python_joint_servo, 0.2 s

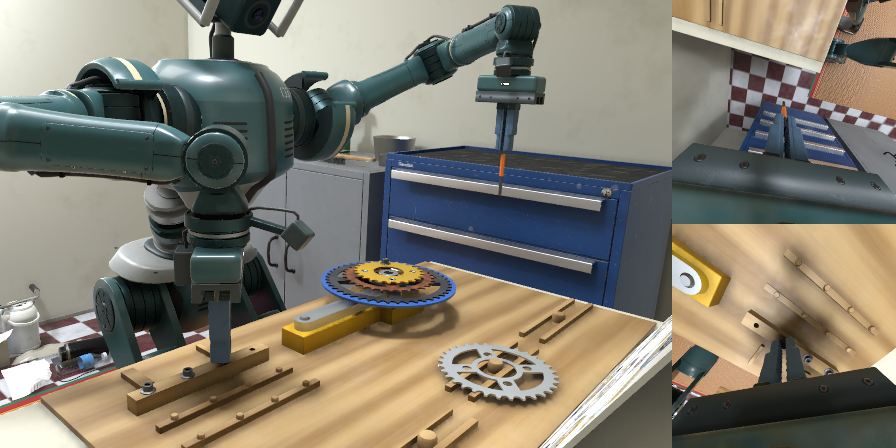R joints 95 67 -98 115 -90 85 -1, 406 -295 40, 0 0 -100, 75 -66 0, 8. L joints 144 62 -126 101 115 -99 125, 408 346 233, 0 0 -100, -100 -3 0, 4. Torso joints 317. Base. Camera 875 -647 321, -64 73 -23, 75 67 4
right.servo_j([1.654, 1.161, -1.718, 2.004, -1.569, 1.491, -0.015])
right.gripper.move(0.008)
left.servo_j([2.521, 1.080, -2.202, 1.770, 2.016, -1.728, 2.185])
left.gripper.move(0.004)
torso.move(0.317)
base.move(0.000, 0.000, 0.000)

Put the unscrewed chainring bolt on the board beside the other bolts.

right.gripper.move(0.019)
left.gripper.move(0.000)
